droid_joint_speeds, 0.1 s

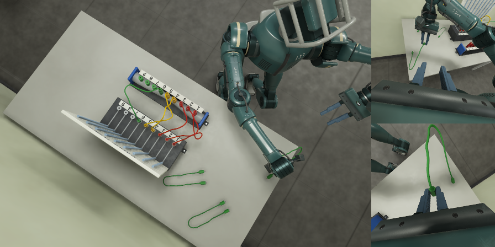R joints 108 1 -87 31 -70 105 -89, 578 -33 172, -10 21 -97, 82 57 4, 15. L joints 134 59 -88 113 -58 64 9, 403 117 326, 45 -64 -62, -82 -57 0, 34. Torso joints 196. Base. Camera 566 -411 1187, -13 -1 -99, -5 100 0

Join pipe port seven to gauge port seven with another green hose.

[0.06, 0.65, 0.55, 0.75, 0.65, -0.14, 1.28, 1.00, 0.00, 0.01, 0.00, 0.00, 0.00, 0.00, 0.00, 0.69, 0.000, 0.000, 0.000, 0.00]
